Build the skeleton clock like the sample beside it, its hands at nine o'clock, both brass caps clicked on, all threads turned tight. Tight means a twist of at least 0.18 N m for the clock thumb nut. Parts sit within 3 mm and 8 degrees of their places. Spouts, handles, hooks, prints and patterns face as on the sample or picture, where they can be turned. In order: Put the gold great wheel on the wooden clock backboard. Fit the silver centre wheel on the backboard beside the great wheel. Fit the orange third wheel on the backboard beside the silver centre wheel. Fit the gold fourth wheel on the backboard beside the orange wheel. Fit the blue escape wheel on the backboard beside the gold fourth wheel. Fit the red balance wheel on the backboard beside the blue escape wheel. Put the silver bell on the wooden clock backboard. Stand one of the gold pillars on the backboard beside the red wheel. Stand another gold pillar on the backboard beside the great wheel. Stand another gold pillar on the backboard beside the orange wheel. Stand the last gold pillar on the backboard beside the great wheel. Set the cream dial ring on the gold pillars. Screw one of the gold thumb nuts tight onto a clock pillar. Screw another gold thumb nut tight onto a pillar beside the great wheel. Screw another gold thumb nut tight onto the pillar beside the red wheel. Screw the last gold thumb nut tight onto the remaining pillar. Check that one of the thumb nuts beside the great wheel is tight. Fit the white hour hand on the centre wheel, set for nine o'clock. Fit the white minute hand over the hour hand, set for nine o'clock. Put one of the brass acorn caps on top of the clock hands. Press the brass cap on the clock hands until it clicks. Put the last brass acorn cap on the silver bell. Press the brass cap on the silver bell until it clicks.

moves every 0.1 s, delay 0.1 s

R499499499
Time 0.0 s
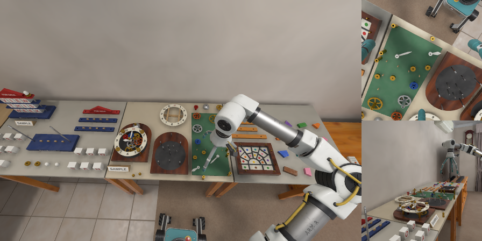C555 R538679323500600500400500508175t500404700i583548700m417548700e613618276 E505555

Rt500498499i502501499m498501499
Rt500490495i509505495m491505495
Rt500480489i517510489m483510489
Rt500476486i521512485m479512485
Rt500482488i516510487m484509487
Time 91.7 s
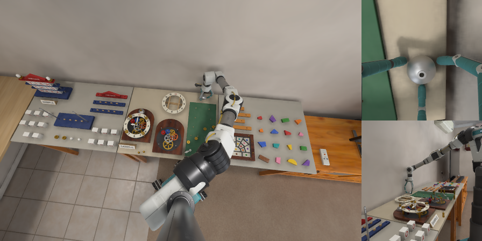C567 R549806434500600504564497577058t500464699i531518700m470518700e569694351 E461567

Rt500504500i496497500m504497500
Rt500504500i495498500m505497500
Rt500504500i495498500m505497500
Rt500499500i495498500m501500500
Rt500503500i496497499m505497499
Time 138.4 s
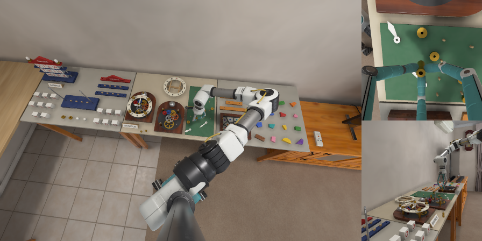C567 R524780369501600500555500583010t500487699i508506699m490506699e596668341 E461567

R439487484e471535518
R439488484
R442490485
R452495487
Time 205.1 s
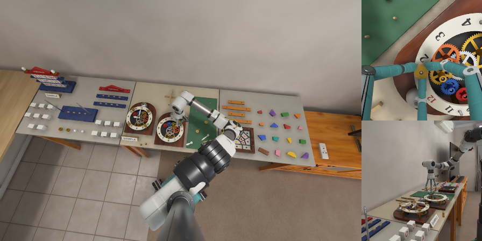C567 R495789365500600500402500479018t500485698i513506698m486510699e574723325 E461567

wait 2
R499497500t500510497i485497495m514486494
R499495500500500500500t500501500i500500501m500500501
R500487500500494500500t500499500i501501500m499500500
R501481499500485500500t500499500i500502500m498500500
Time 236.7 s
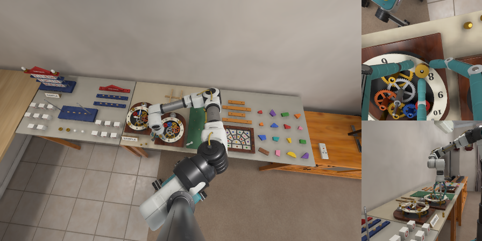C567 R460789337500600500432500573032t500477700i520511699m480511700e542693361 E461567

R499499498500502500500t500506500i496498500m504497500
R499499498500503500500
R500499498500504500500t500506500i496498500m504497500
R500499499500506500500t500506500i496498500m505498500
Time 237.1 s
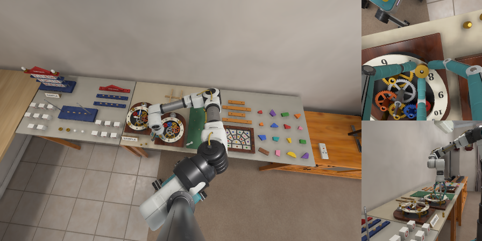C567 R460789337500600500434500575024t500483700i517509699m484509700e542693361 E461567

R500499499500509500500t500501500i496498500m501500500
R499499499500516500500t500504498i495498498m505497498
R499499499501534500500t500509496i489494496m511492495
R499499499501552500500t500514495i485492494m515489494
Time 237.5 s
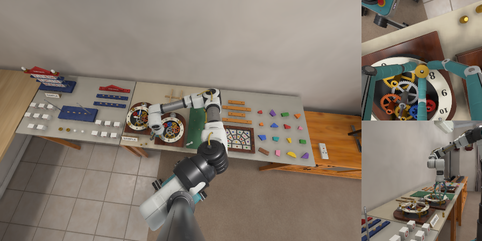C567 R460789337500600500452500588021t500484700i515508699m485509699e543695361 E461567

R499498498500564500500
R499498498500569500500
R499498499500570500500
R499498499501570500500m514489494
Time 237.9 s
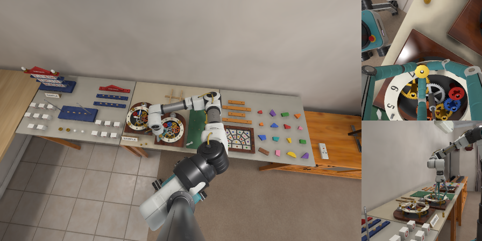C567 R460789336500600500531500595020t500485699i514508699m486509699e544699358 E461567

R499498499501569500500i485491495m515488494
R500498499501569500500t500514495i485491494
R500498499500570500500
R500498498500570500500m516487493
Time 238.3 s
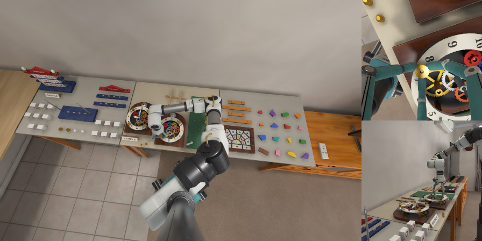C567 R460789337500600500592500538020t500485699i514508699m486509699e546705355 E461567

R500498499501570500500i484490493
R500498498501570500500
R500498498501570500500
R500498498501569500500
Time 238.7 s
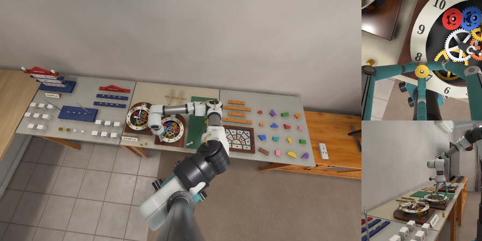C567 R460789337500600500589500454020t500485699i514508699m486508699e547710351 E461567

R500498498500569500500
R500498499500570500500
R500498498500570500500
R499498498501570500500
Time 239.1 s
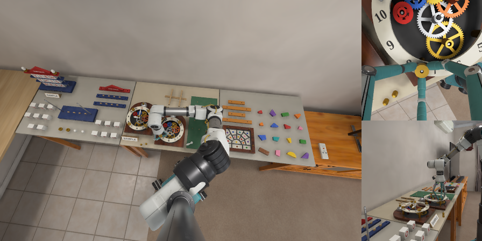C567 R460789337500600500522500402020t500484699i514508699m486508699e548717345 E461567

R499498498501569500500
R500498498501569500500
R500498498500570500500
R500498498500570500500e500523474
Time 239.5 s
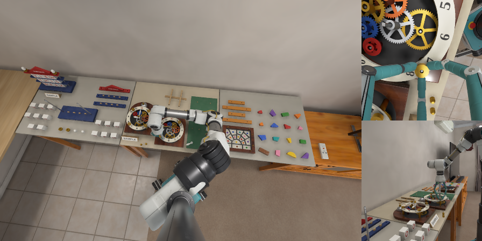C567 R460789337500600500440500420020t500484699i514507699m486508699e549724338 E461567

R500498498500570500500
R500498498500568500500
R499498498501563500500
R498497498501556500500e486535451
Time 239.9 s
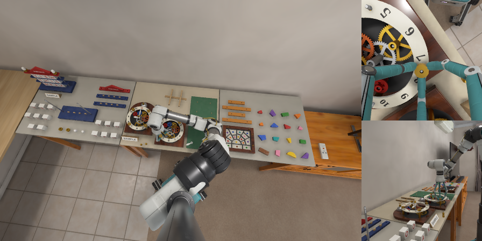C567 R460789337500600500402500482020t500484699i514508699m486508699e548731331 E461567

R499497498501546500500i485491494m515487493e476544431
R500498498500530500500e479534442
hold
hold
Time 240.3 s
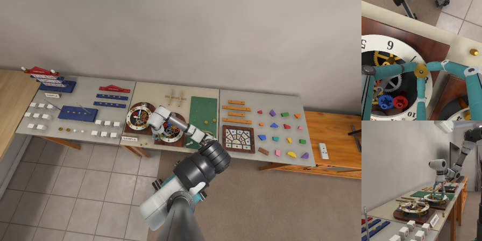C567 R460789337500600500406500534020t500484699i513508699m485507699e541744310 E461567

hold
hold
Ri487490494m516488493
hold
R500497499
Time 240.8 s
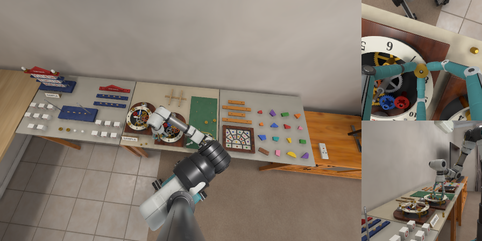C567 R460789337500600500406500534020t500484699i513508699m485507699e541744310 E461567

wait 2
R500497498500497500500t500510497i491493496m510492496
R500497498500493500500t500502499i498498499m502498499
R500497499500485500500t500499500i501500500m499500500
R500497499500476500500t500499500i502500500m499501500e510488523
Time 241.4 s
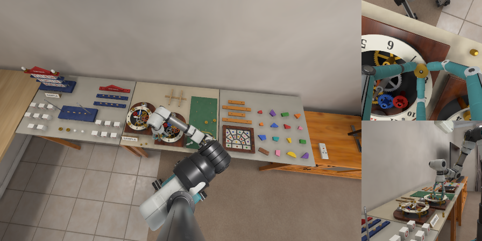C567 R460789337500600500403500526022t500482699i514509699m483507700e542744311 E461567

R499497499500459500500t500498500i502500500m499501500e517473546
R499498499500443500500t500498500i502501500m498502500e521460562
R500499500500433500500t500497500i503502500m497502500e518452566
R501500499499430500500e513453557
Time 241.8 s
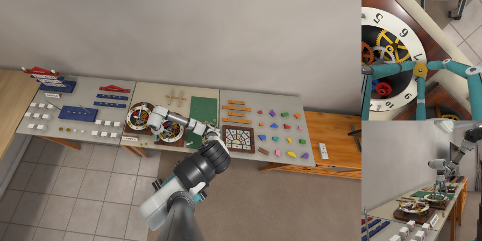C567 R459788337500600501403500475027t500479700i516509699m482509700e546736324 E461567

R502500498499430499500
R501499498499429499500i501501500m500501500
R500499499499429500500i501501500m500501500
R500499499499429500500
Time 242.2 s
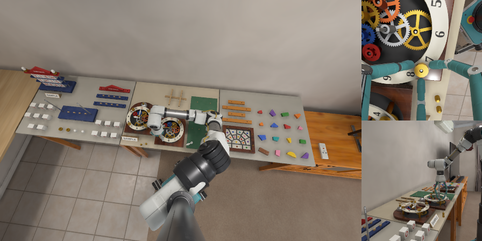C567 R460789337501600501458501409031t500478700i519511699m480510700e548722341 E461567

R500499499500429500500t500499500m500501500
R500499498500428500500
R500499499500428500500
R500499499499429500500
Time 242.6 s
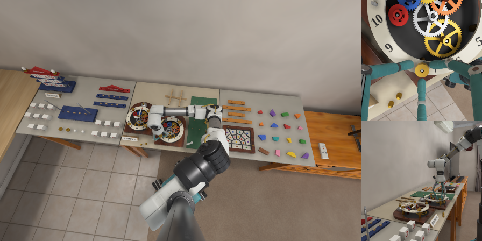C567 R460789337500600501544500410033t500477700i519511699m480511700e548715347 E461567

R500499499499429500500
R500499499500429500500e501487509
R500498498500428500500
R499498498500428500500
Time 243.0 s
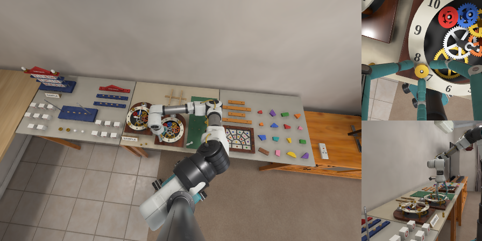C567 R460789337500600500599500489033t500477700i519511699m480511700e547708353 E461567

R500499499500428500500
R500499499500429500500
R500499499500429500500
R500498499500429500500
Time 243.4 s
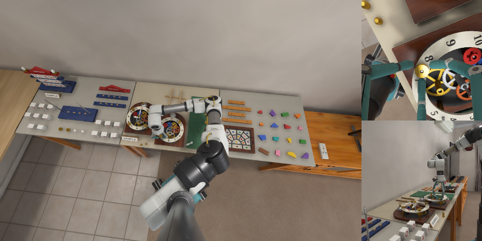C567 R460789337500600501578500562033t500477700i519511699m480511700e546703356 E461567

R500499499500428499500
R500499499500428499500
R500499498499428499500
R499499498499433500500
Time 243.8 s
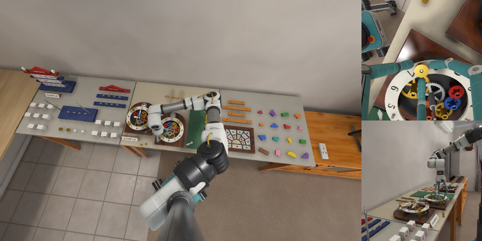C567 R460789337500600500490500599033t500477700i519511699m480511700e543697359 E461567

R500499499500454500500
R500499499500477500500
hold
hold
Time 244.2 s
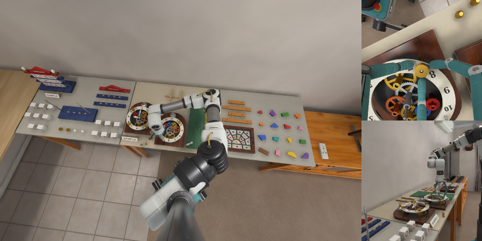C567 R460789337500600500451500587033t500477700i519511699m480511700e542694361 E461567

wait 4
R499500498
hold
hold
hold
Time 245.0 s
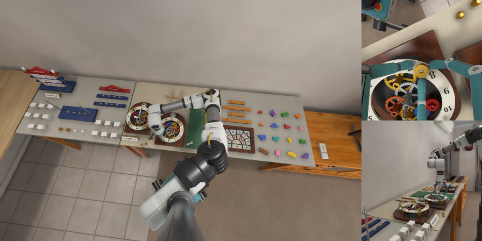C567 R460789337500600500451500587033t500477700i519511699m480511700e542695361 E461567

R500499499500501500500t500503500i499499501m503498500
R500499499500503500500t500505500i497498501m505497500
R500499499500504500500t500505500i496498500
R500498499500506500500t500505500i495497500m505497500
R500498498500509500500t500505500i495497500m501500500
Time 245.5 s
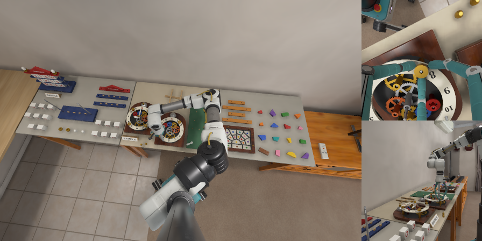C567 R460789337500600500453500588025t500481700i517510700m484509700e542695360 E461567

R500499498500516500500t500501500i496497500
R500499498501532500500t500504499i495497498m506495498
R500499499501548500500t500511496i487492494m516489494
R500499499500558500500t500515494i482491492m519486492
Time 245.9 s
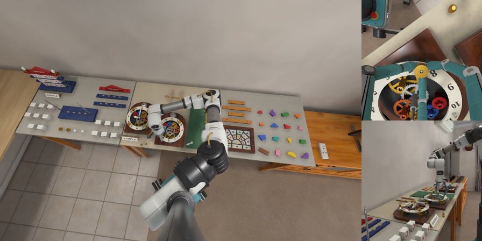C567 R460789337500600500472500596022t500483700i515508700m485510700e543696360 E461567

R500499498500562500500
R500499499500563500500m516486492
R500498498501564500500t500513496m516486493
R500498498501564500500
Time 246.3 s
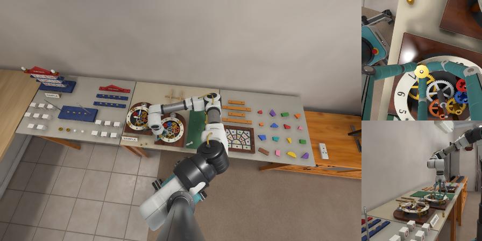C567 R460789337500600500553500585019t500484699i513508699m487509700e545701357 E461567

R500498498501564500500
R500498498501563500500t500515495i480490492m518484491
R500499498500563500500t500514496i483492494m516486493
R500499498500563501500t500515495i480491492m518484491
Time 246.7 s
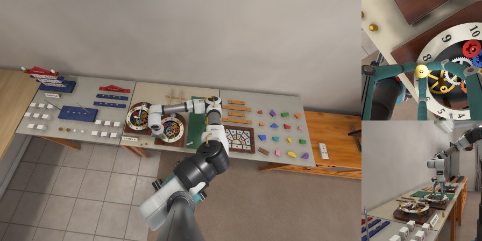C567 R460789337501600500595499531019t500484699i514508699m487509700e546705354 E461567

R500499499501564500500t500517494i478490491m520483490
R499498499501564500500t500513496i483493494m515485493
R499498499501564500500t500514496
R499498499500563500500
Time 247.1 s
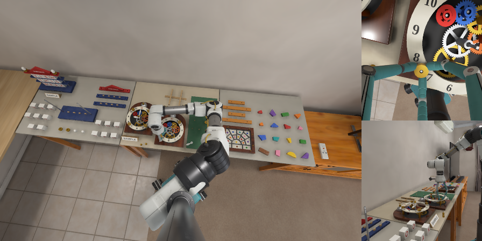C567 R460789337500600500589500454019t500484699i513508699m487509699e547710351 E461567

R500499499500560500500t500515495i480491492m517483492
R500499499500542500500t500517494i477491491m519480490
R500498499501521500500t500519493i474490489m520478489
hold
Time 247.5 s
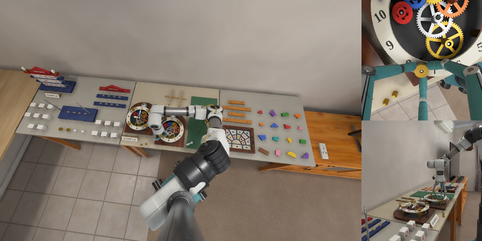C567 R460789337500600499535500406019t500484699i514507699m488510699e548716346 E461567

Ri474491489m519477489
hold
R500498499500502500500t500521492i471490488m521475487
R500498499500512500500t500523492i470489487m523474486
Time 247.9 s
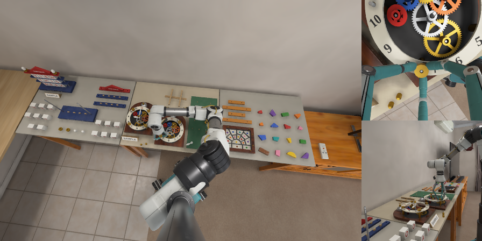C567 R460789337500600500533500406019t500484699i514507699m488510699e548716346 E461567

R500498499500523500500i469489487m523473486
R500498499500530500500t500523491
R500498499500531500500
R500498499501522500500
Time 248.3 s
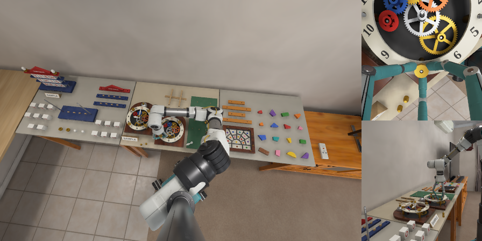C567 R460789337500600500507500400019t500484699i513508699m487510699e549718344 E461567

hold
Ri469489486m523472485
Rt500522492i468489486m526480486
Rm529487487
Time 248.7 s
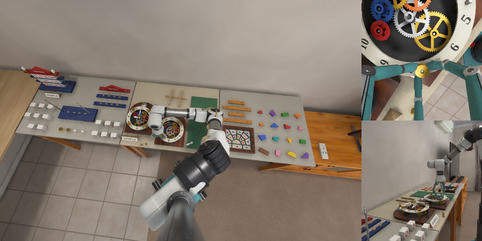C567 R460789337500600500493500400018t500485698i514508699m484501699e549719343 E461567

Rt500516494i475491490m522491491
Rt500505498i491497497m507496497
R501494498t500499500i501500500m499499500
R502484498500497500500t500498500m499499500
R506472500500493500500t500498500i501501500m499500500
R521468506500484500500t500498500i502501500m499501500
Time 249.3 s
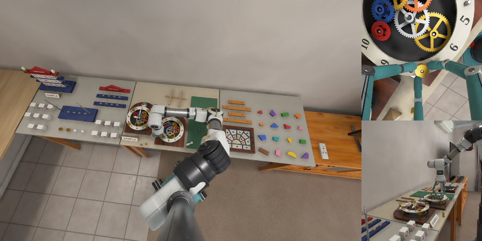C567 R461786337500600500495500400021t500484698i515508699m483501699e549717345 E461567

R538472513500475500500t500492501i507504500m494507500
R552483519500468500500m495509500
R559493521500464499500m497508500
R561502521500462499500m500505500
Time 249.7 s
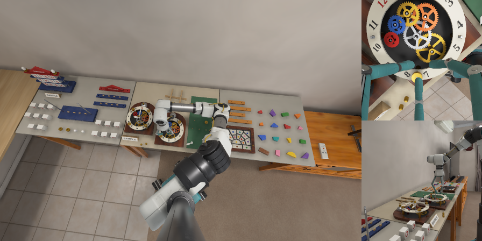C567 R474778342500600501526501403036t500476699i521512700m478509699e566705348 E461567

R561507521500461499500
R561509521499459500500
R561509522500458500500t500499500
R561509522500458500500
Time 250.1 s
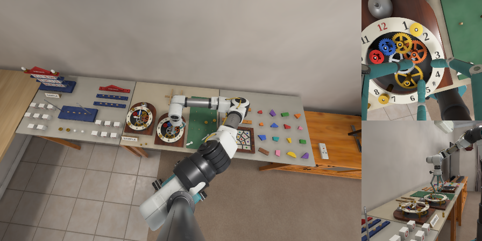C567 R493780349500600500564500423037t500475699i522512700m478512699e581692346 E461567

R560509521500458500500
R560509521500458500500
R560509522500458500500
R561510522500459500500
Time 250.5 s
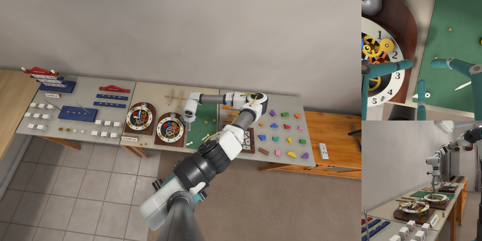C567 R515784358500600500594500465038t500474699i522512700m478512699e594674342 E461567

R561511522500461500500
R560513521500463500500
R557516520501465500500
R546519516501471500500
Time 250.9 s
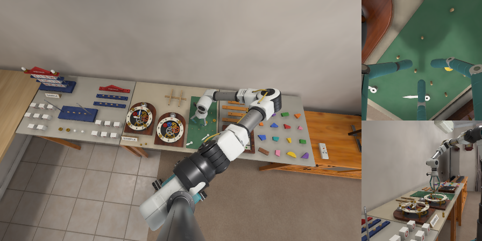C567 R539789367500600500598500519038t500474699i522512700m478512699e601657337 E461567

R533520511501478500500
R518514505500487499500
hold
R501500499
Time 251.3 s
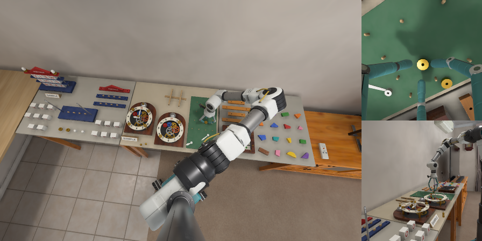C567 R551795371500600500590500543038t500474699i522512700m478512699e601657337 E461567

hold
hold
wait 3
R498499498
hold
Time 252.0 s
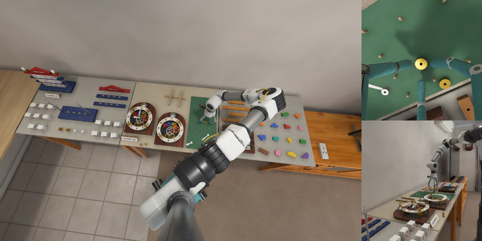C567 R551795371501600500590499543038t500474699i522512700m478512699e601657337 E461567

hold
hold
R500510498500500501500
R501521498
R501525498
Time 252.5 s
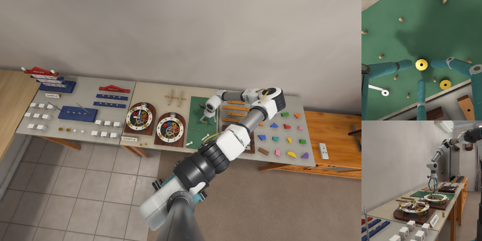C567 R551797371500600500590500543038t500474699i522512700m478512699e601660337 E461567

R500520498
R499510498
R499503498
hold
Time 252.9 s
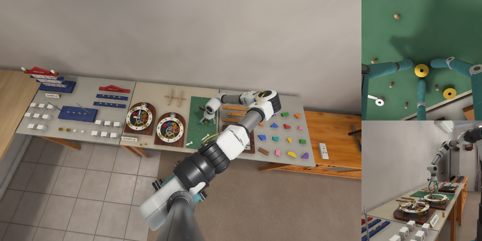C567 R551804371500600500590500543038t500474699i522512700m478512699e600664337 E461567

hold
Rt500504500i495498500m504498500
hold
Rt500504500
Rt500504500i496497500m504498500
